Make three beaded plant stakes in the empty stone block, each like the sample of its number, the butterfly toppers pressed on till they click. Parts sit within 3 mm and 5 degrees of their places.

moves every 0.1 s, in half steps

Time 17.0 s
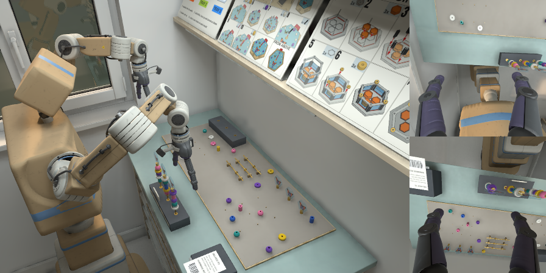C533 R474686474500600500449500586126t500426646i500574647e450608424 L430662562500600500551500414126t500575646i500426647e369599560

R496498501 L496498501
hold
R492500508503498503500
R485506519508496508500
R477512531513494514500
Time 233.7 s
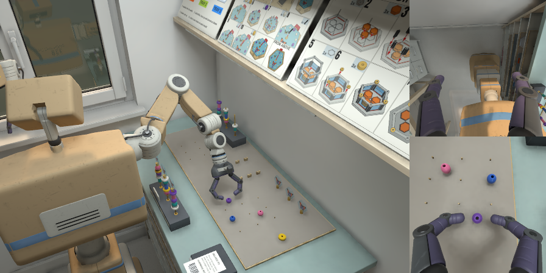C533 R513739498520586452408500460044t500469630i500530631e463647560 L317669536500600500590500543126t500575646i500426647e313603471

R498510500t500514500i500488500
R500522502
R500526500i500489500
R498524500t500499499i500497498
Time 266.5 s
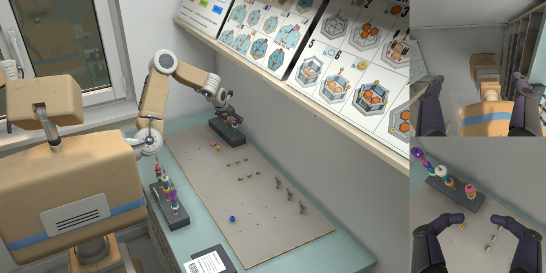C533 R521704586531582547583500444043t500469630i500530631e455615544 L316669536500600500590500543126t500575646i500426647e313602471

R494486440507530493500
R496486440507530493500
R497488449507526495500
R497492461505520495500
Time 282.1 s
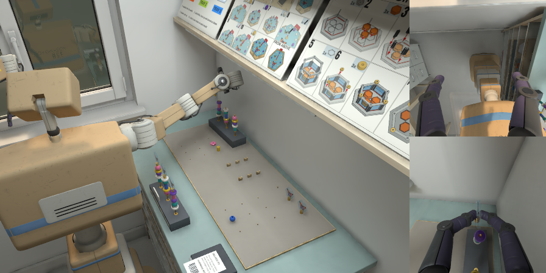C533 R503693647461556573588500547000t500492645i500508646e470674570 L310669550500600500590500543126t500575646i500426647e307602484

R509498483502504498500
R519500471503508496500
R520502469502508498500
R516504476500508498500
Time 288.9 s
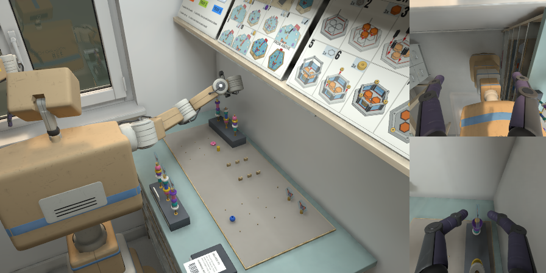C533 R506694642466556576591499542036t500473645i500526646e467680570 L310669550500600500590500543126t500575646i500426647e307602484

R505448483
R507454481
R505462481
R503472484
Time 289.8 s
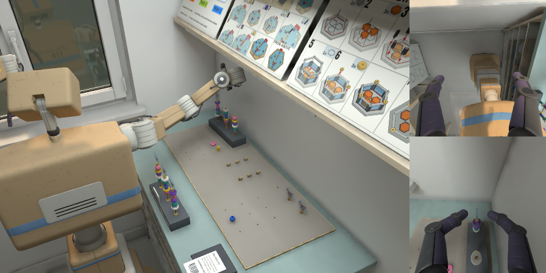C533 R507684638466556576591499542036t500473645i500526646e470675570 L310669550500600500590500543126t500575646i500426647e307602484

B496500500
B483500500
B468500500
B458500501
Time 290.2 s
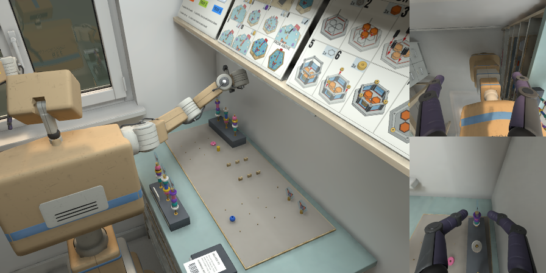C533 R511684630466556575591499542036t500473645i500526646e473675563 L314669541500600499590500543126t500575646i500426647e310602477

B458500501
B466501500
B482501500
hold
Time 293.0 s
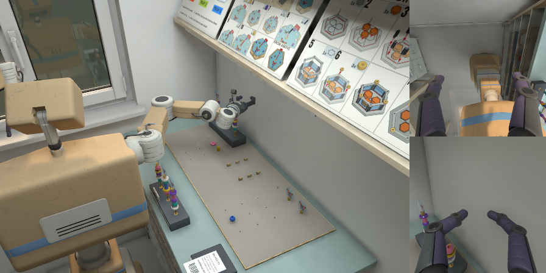C533 R538681596546510588588489455036t500473645i500526646e447669560 L319669530500600500590500543126t500575646i500426647e316602464

R512512439495538507500
R512512441494538509500
R510512441494538509500
R510512441494538509500
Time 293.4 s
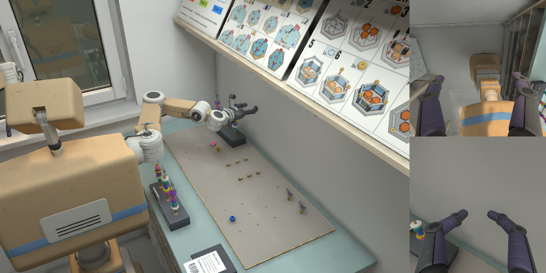C533 R541685582569517571573492432036t500473645i500526646e439664560 L319669530500600500590500543126t500575646i500426647e316602464

R512512441494538509500
R512512443496538510500e466480494
R512512441498538510500
R512512441498538510500
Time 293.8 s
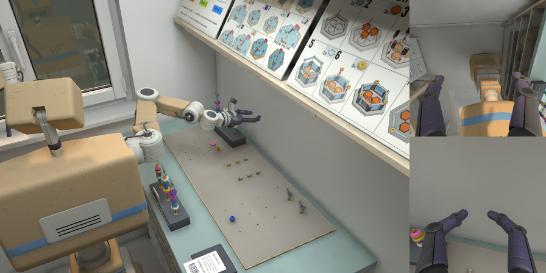C533 R544689570584524549552494415036t500473645i500526646e432659559 L319669530500600500590500543126t500575646i500426647e316602464

R512512441498538512500
R514512442498538512500
R514514444500538510500
R514514442500538510500
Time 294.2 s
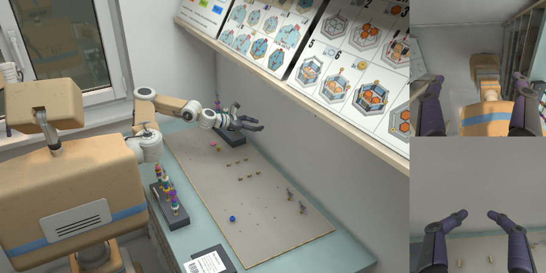C533 R547693557592532524526497403036t500473645i500526646e430658558 L319669530500600500590500543126t500575646i500426647e316602464

R514514442500538510500
R516514444502538511500
R518516444502538511500e516492503
R518516444503538509500e526490502
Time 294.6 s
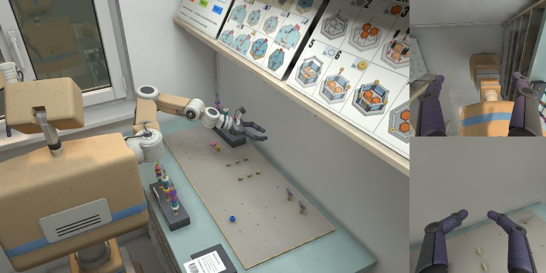C533 R551697544592539498498499400036t500473645i500526646e433657558 L319669530500600500590500543126t500575646i500426647e316602464

R518516444503538509500e530494503
R520518445503538509500e536498504
R521518447503538509500
R521520449505538507500 L499498496
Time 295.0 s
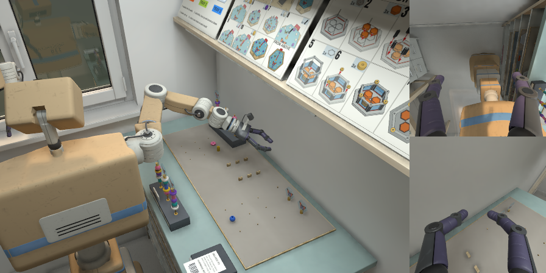C533 R556702532585545473469500405036t500473645i500526646e441656559 L319669530500600500590500543126t500575646i500426647e316602464

R523520449505536507500
R525520450503536507500
R525522449503538505500
R527524450503538505500
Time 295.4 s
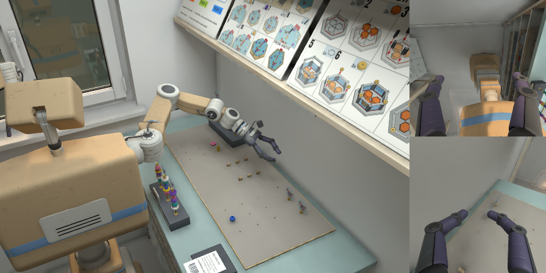C533 R561707521572549451444501417036t500473645i500526646e453656559 L319669530500600500590500543126t500575646i500426647e315602464

R529526452503538505500
R528526454503538505500
R528526454505538505500
R529528452505536505500
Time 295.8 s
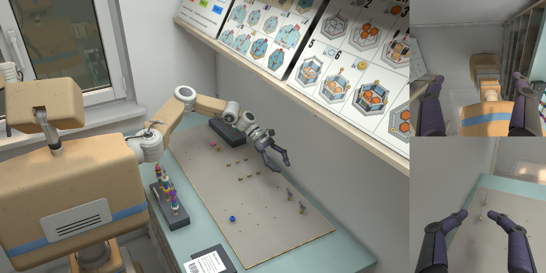C533 R566713512556552436425501434036t500473645i500526646e470657555 L319669530500600500590500543126t500575646i500426647e315602464

R528532454504534503500
R526534458504532503500
R522538465504526503500
R517542472504520503500
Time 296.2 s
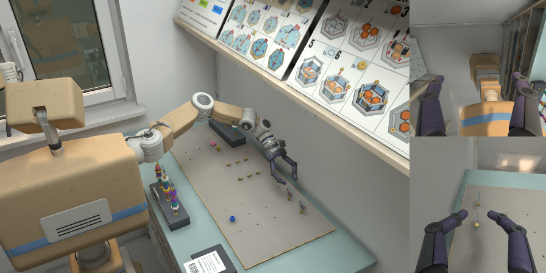C533 R571722503538555426411500454036t500473645i500526646e487661546 L319669530500600500590500543126t500575646i500426647e315602464

R507532483502510500500
R501522492
hold
R498500498
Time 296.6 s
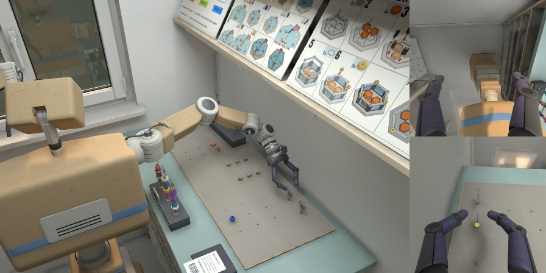C533 R573727501535556424409500458036t500473645i500526646e491665543 L319669530500600500590500543126t500575646i500426647e315602465

hold
hold
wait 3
R498498500
hold
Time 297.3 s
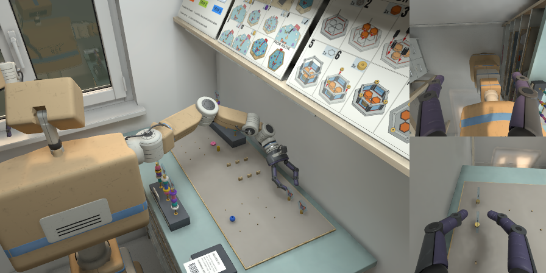C533 R573728502535556425409500458036t500473645i500526646e491665543 L319669530500600500590500543126t500575646i500426647e315602464

hold
hold
R499504496500502500500t500504500i500495500
R499512496
R499520496500502500500
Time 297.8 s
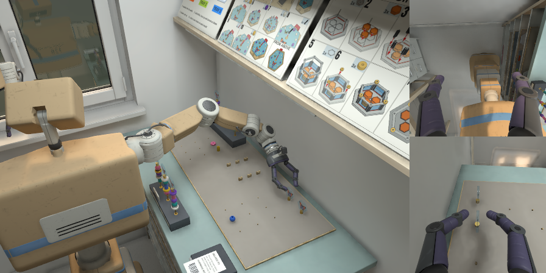C533 R573729502534556424409500459033t500475645i500524646e492666542 L319669530500600500590500543126t500575646i500426647e315602464

R500524498t500504500i500495500
R498526498i500496500
R498526498t500504500i500496500
R498520498t500503500i500495500
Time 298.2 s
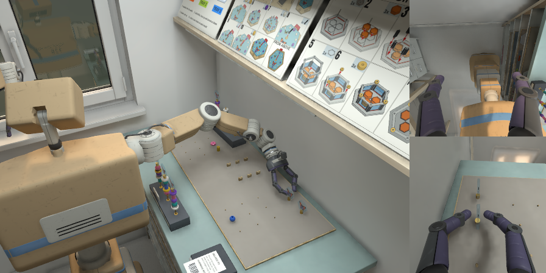C533 R573736502534556424409500459022t500480645i500518646e493670540 L319669530500600500590500543126t500575646i500426647e315602464

R498514498t500503500
Rt500503500i500495500
R499498496t500503501i500495500
Rt500504501i500495500
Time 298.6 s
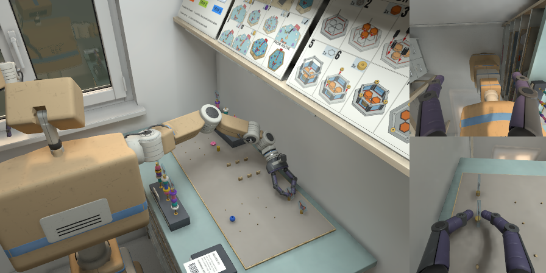C533 R573738502534556424409500459013t500484646i500513646e494672540 L319669530500600500590500543126t500575646i500426647e315602464

Rt500504500i500495500
Rt500505500i500495500
Rt500505500i500495500
Rt500505500i500499500
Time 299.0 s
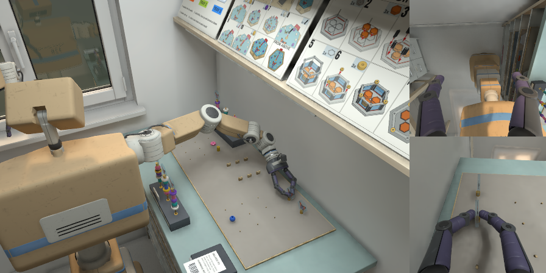C533 R573738502534556424409500459004t500489646i500509647e494672540 L319669530500600500590500543126t500575646i500426647e315602464

R498494498t500505498i500492497
R498478500t500515492i500475486
R495460503500498500500t500525483i500460471
R487452516500486498500t500531478i500455462
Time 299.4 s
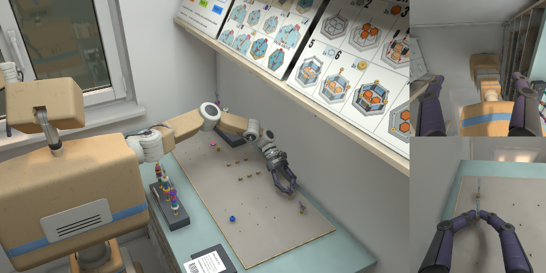C533 R573734502534556424409500459000t500491645i500507646e493669541 L319669530500600500590500543126t500575646i500426647e315602464

R481454529499476496500
R477456541497470493500t500530480i500455463
R476464543497466493500
R476466545499464492500
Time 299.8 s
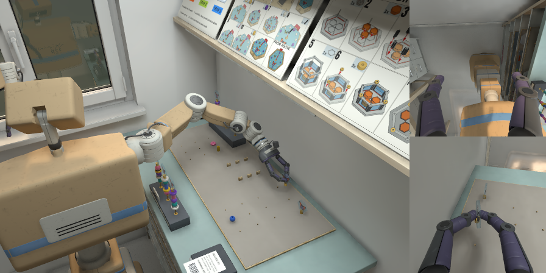C533 R569725511552553433420503440000t500492644i500507646e477664552 L319669530500600500590500543126t500575646i500426647e315602465

R476468547499464492500e424488531
R475468549499464494500
R476468547499462494500
R475468549499462492500
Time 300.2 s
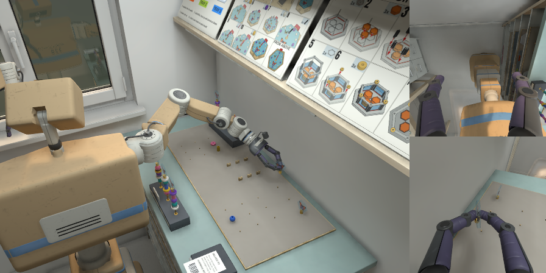C533 R565720521569550448437506422000t500492644i500507646e461661558 L319669530500600500590500543126t500575646i500426647e316602464

R475470549499464492500
R478472547501464494500
R477472549501464494500
R477472551501464494500
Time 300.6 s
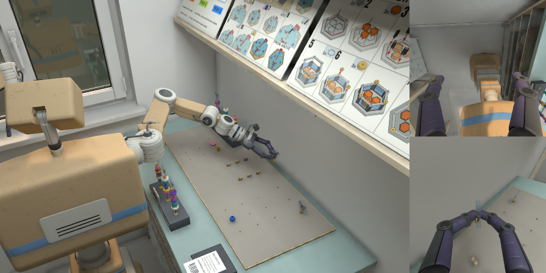C533 R560713535585546473466509407000t500492644i500507646e447661560 L319669530500600500590500543126t500575646i500426647e316602464

R477474551501464494500
R477474551501462494500e466492498
R477474553501462492500
R479474553503464492500
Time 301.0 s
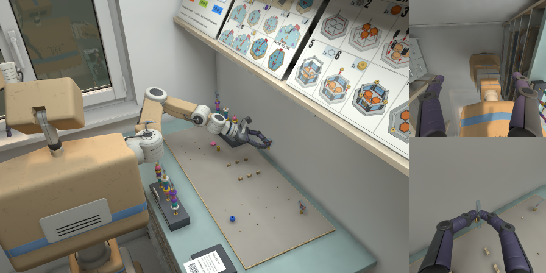C533 R555708546590542496490510401000t500492644i500507646e439660559 L319669530500600500590500543126t500575646i500426647e316602464

R478476555503464494500
R478478557501462494500
R478478557501462494500
R480478557501464494500
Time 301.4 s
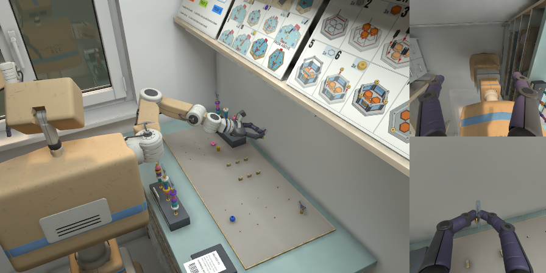C533 R550703561589538524522511403000t500492644i500507646e435660559 L319669530500600500590500543126t500575646i500426647e316602464

R480478559501462494500e502490500
R479480561503462494500t500529481i500455462
R479480561503462492500
R479480561503462492500
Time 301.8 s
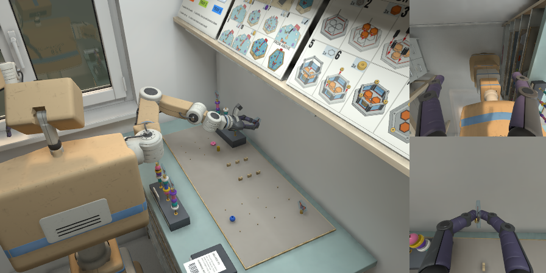C533 R546700574582534546545511411000t500492645i500507646e435659559 L319669530500600500590500543126t500575646i500426647e316602464

R479480561503462494500
R479480563503462494500
R481480562503462494500
R481482562505462495500
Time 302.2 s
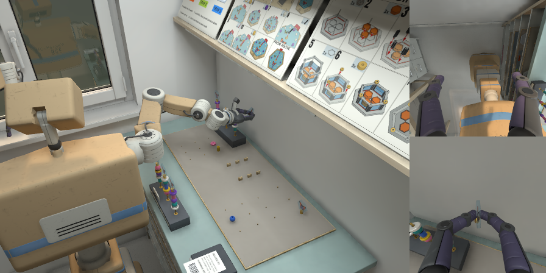C533 R541696591565528570571509430000t500492645i500507646e439660559 L319669530500600500590500543126t500575646i500426647e316602464

R481480564505462495500
R481480564505462495500
R481482562505462495500
R479482561505462497500
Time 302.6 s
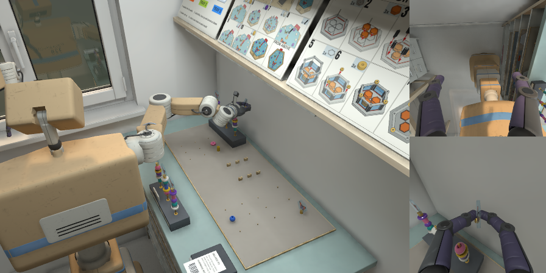C533 R536692606544524587588508453000t500492645i500507646e446667560 L319669530500600500590500543126t500575646i500426647e316602464

R478482559505462497500
R478482555503462496500
R477484551500460498500
R474486546498460498500
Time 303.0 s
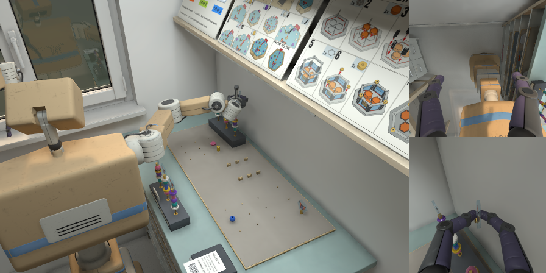C533 R531689620518522596598506480000t500492645i500507646e456673558 L319669530500600500590500543126t500575646i500426647e316602464

R471488540498462498500
R466488533494462499500
R463490526490464496500
R461496514487466496500
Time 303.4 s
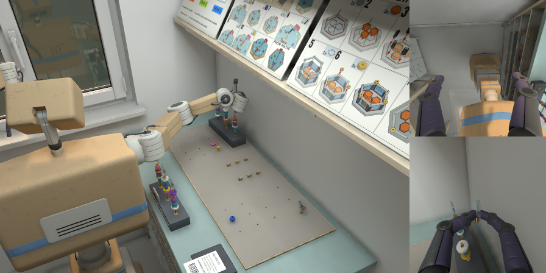C533 R523688629490527596600504509000t500492645i500507646e466674556 L319669530500600500590500543126t500575646i500426647e316602464

R457498501485466495500
R453502490479468492500
R452506482477472490500
R457506480480472488500i500454461
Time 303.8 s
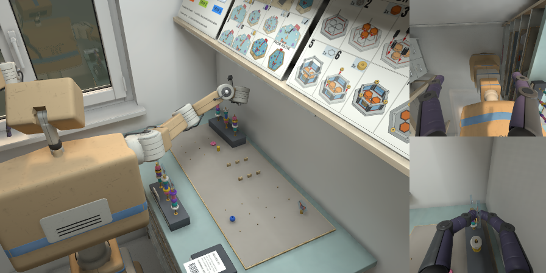C533 R513690627471542586595502531000t500492644i500507646e471677553 L319669530500600500590500543126t500575646i500426647e316602464

R464506484482474489500
R481508491483478491500
R496508497487484492500
R508504503493490495500
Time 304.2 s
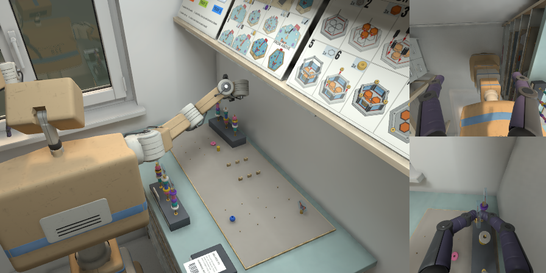C533 R508692626462554575589501545000t500492645i500507646e475676552 L319669530500600500590500543126t500575646i500426647e316602464

R513500504
R510496502
hold
hold
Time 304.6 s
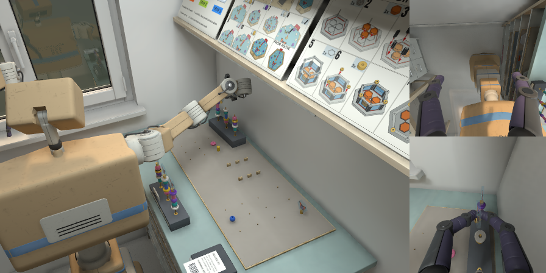C533 R511693627461556573588500548000t500492645i500507646e478672551 L319669530500600500590500543126t500575646i500426647e316602464

hold
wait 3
R497496493
hold
hold
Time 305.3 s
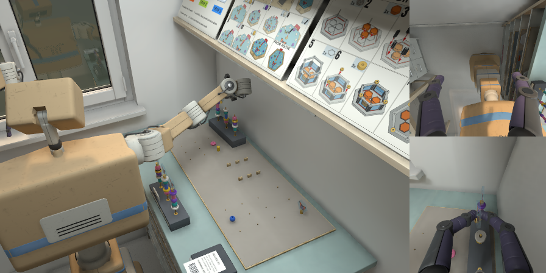C533 R510693627461556573588500547000t500492645i500507646e478673551 L319669530500600500590500543126t500575646i500426647e316602464

R499496496
hold
R501496494
R509498483502504498500
R519502475505508497500
R519504473505510497500
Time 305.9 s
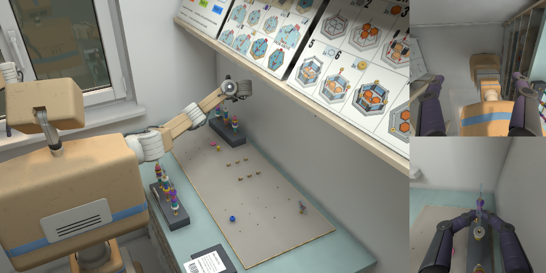C533 R513694624464555575589498545000t500492645i500507646e477676551 L319669530500600500590500543126t500575646i500426647e316602464

R516504476502508498500
R509506485502504498500
R503510492
R500512500500500500500
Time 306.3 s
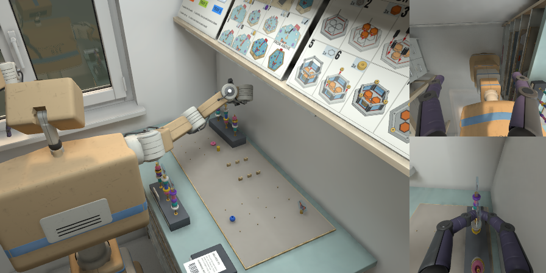C533 R516696622467554577591496541000t500492645i500507646e477679550 L319669530500600500590500543126t500575646i500426647e316602464

R500510502
R501508504t500528482i500454460
R501508506
R501510504
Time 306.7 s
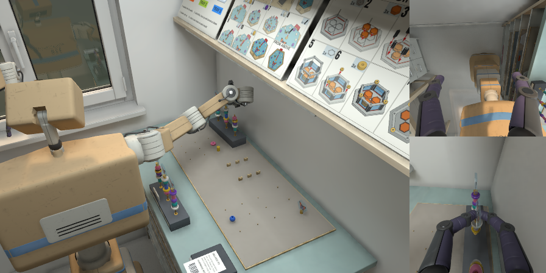C533 R516699623467554577591497541000t500492645i500507646e477679550 L319669530500600500590500543126t500575646i500426647e316602464

R500514500
R498518498
R498522500t500530480i500456464
R497522504
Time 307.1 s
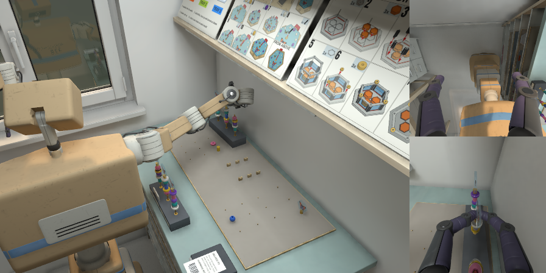C533 R516699623467554578591496541000t500492644i500507646e478679550 L319669529500600500590500543126t500575646i500426647e316602465

hold
hold
hold
hold
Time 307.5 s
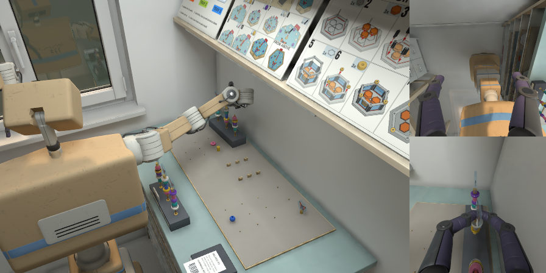C533 R516700623468554578591496541000t500493644i500508646e478679550 L318669530500600500590500543126t500575646i500426647e316603465

hold
R497512506
R497504506
R497500504
R498496500498500500500
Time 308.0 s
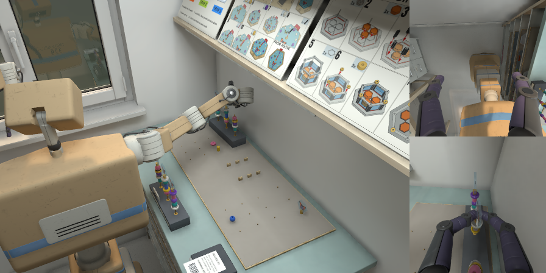C533 R516699624467554577591497541000t500492644i500508646e478678550 L319669530500600500590500543126t500575646i500426647e316603465

R496494497
hold
R497496495
hold
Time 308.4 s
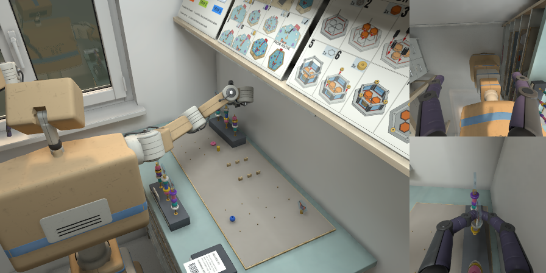C533 R516699624467555577591497541000t500492644i500507646e477679550 L319669530500600500590500543126t500575646i500426647e316602464

hold
hold
R499484496
R499474496
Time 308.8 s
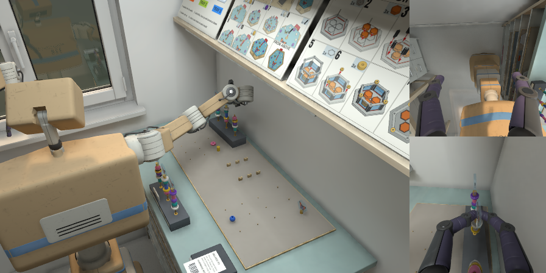C533 R516697624468555577591497541000t500492644i500507646e477678550 L319669530500600500590500543126t500575646i500426647e316602464

R499474496
R499480496
R499488496
R499492496
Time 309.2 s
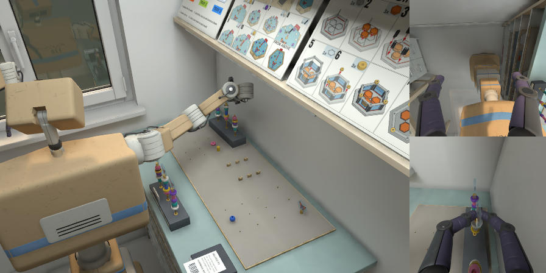C533 R516695624467555577591497541000t500492644i500507646e478677550 L319669530500600500590500543126t500575646i500426647e316602464

hold
hold
hold
R499508496t500526484i500460471
R499518496t500521488i500466478
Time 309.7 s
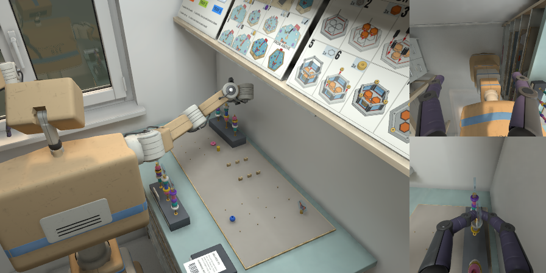C533 R516696624467555577591497541000t500492644i500508646e478677550 L319669530500600500590500543126t500575646i500426647e316602464

R496518497t500518491i500470482
R496512497t500516492i500472484
Rt500515492i500475486
Rt500514493i500477487
Ri500478488
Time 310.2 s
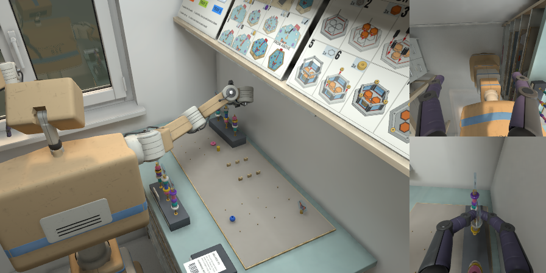C533 R516699624467555577591497541000t500491645i500508646e477679550 L319669530500600500590500543126t500575646i500426647e316602464

Rt500513494i500479489
R499498496t500510495i500484492
Rt500503499i500494498
Rt500499500i500501500
Rt500497500i500503500
Rt500495500i500505500
Rt500482500i500518499
Rt500485501
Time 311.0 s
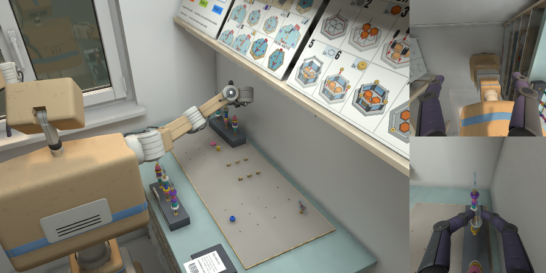C533 R516699624467555577591497541015t500483646i500515647e477679550 L319669530500600500590500543126t500575646i500426647e316602464

Rt500490500i500512500
Rt500498500
hold
R499492496
